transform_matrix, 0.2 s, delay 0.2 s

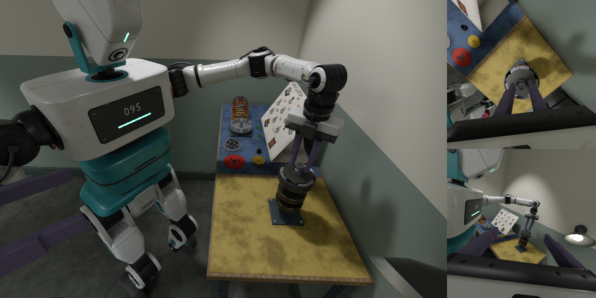R 329 -229 402, 22 97 -7, 97 -21 14, 128. L 542 263 237, 0 0 -100, 100 2 0, 35. Base. Camera 632 -250 649, -47 64 -61, 80 60 1
right matrix: -0.121 0.969 0.217 0.329 0.099 -0.206 0.974 -0.229 0.988 0.140 -0.071 0.402; gripper: 0.128
left matrix: -0.017 1.000 0.004 0.542 1.000 0.017 0.004 0.263 0.004 0.004 -1.000 0.237; gripper: 0.035
base: 0.000 0.000 0.000

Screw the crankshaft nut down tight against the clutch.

right matrix: -0.121 0.969 0.217 0.329 0.098 -0.206 0.974 -0.229 0.988 0.139 -0.070 0.402
left matrix: -0.116 0.993 0.003 0.543 0.993 0.116 0.003 0.263 0.003 0.004 -1.000 0.237; gripper: 0.000
